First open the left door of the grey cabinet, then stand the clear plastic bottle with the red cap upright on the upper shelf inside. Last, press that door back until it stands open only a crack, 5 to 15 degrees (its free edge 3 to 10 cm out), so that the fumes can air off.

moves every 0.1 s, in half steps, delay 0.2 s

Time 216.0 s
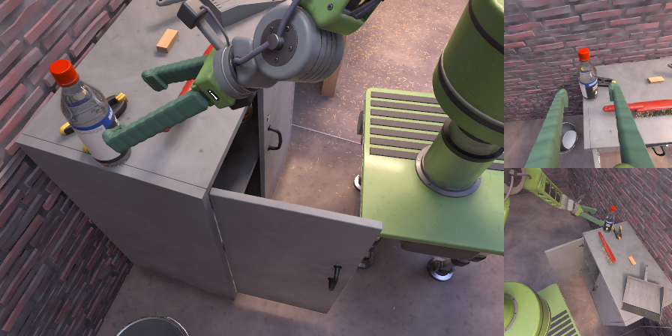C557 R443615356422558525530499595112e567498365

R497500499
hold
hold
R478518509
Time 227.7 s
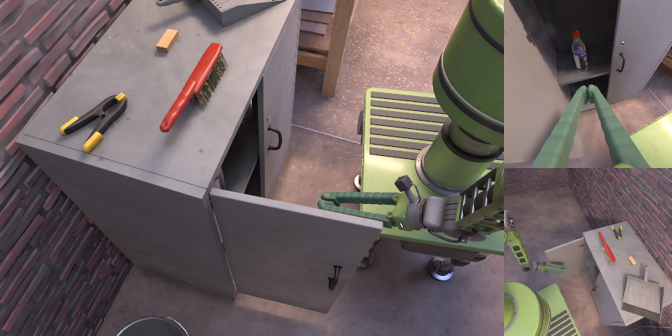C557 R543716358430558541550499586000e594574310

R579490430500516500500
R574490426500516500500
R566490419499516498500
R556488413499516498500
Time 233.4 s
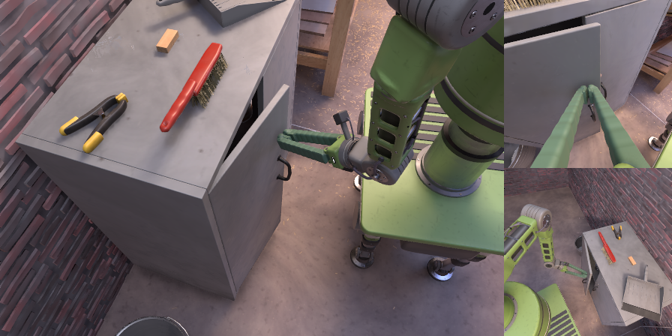C557 R514704403444557559572500569000e552561349

R534478478500500500540
R548470471500500500540
R555466467500500500540
R556464465500502500540
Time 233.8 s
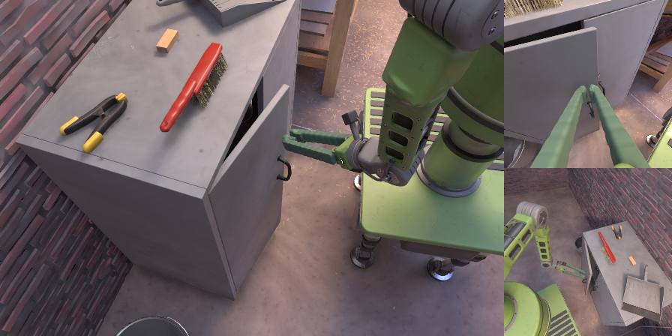C557 R521700399443557559572500569014e556557343

R554464465500502500537
R546468472
R536476479
R520488487
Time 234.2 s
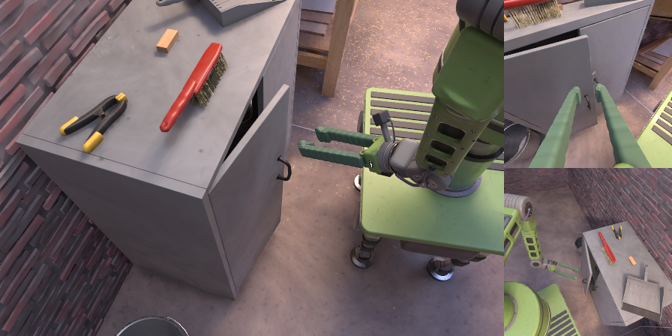C557 R533692392443558559572501569050e566550331

hold
hold
hold
hold
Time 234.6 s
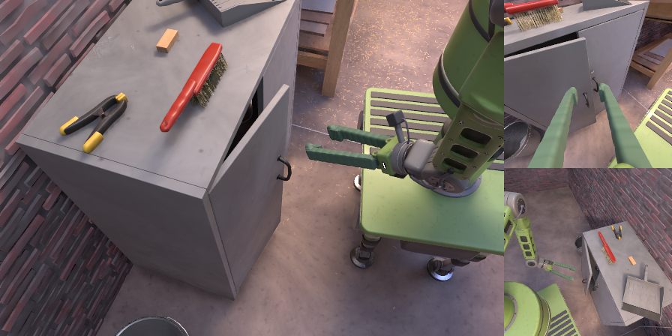C557 R535690391443557559572500569060e569548328

hold
hold
hold
hold
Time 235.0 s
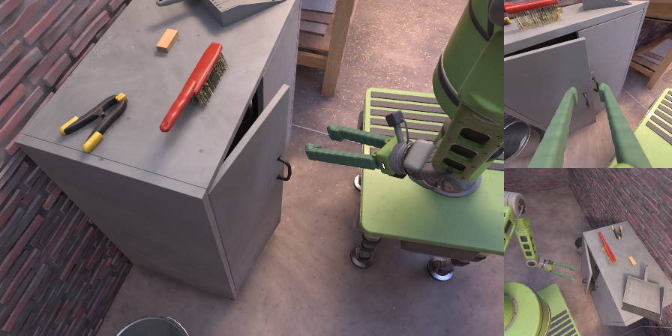C557 R535690391443558559572500569060e568548328

hold
hold
hold
hold
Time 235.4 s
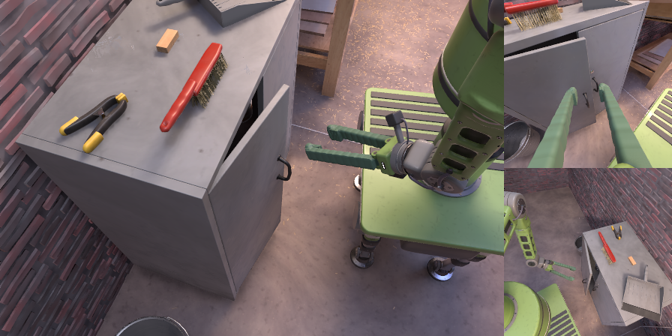C557 R535690391443558559572500569060e568548328

done
